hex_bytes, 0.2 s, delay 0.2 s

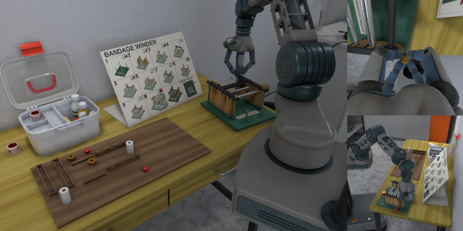R 283 492 1184, 0 100 0, 12 0 99, 21, tips 0 -20 156, 20 0 157, 0 19 156, -20 0 156. Base. Camera 624, 0 52 85, 100 0 0

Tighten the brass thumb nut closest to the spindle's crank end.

7F17FD8037EF80A95DF7180080080080080080080080080080D800800800800800
